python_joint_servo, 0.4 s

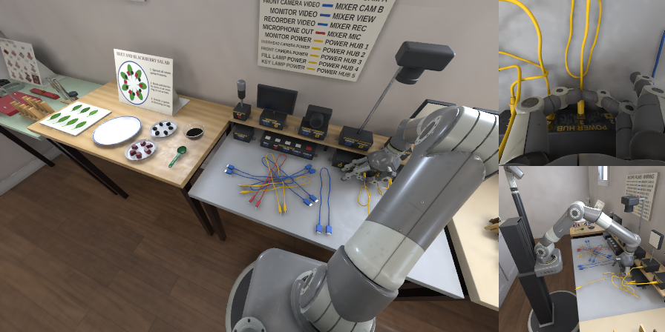R joints 24 41 0 85 -18 75 -133, 595 -218 19, -14 12 -98, 6 99 11, 0, tips 0 -12 159, 30 94 177, 0 8 161, -30 94 177. Torso joints 658. Base. Head 16 52. Camera 12 177 701, 59 17 -79, 28 -96 0
arm.servo_j([0.418, 0.716, 0.009, 1.482, -0.318, 1.316, -2.322])
arm.gripper.move(0.000)
arm.move_thumb(0.000, -0.012, 0.159)
arm.move_index(0.030, 0.094, 0.177)
arm.move_middle(0.000, 0.008, 0.161)
arm.move_ring(-0.030, 0.094, 0.177)
torso.move(0.658)
base.move(0.000, 0.000, 0.000)
head.move(0.281, 0.906)

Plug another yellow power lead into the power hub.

arm.servo_j([0.412, 0.732, 0.018, 1.448, -0.343, 1.344, -2.364])
arm.move_thumb(0.000, 0.007, 0.145)
arm.move_middle(0.000, -0.022, 0.137)
arm.move_ring(-0.030, 0.095, 0.176)
head.move(0.282, 0.906)
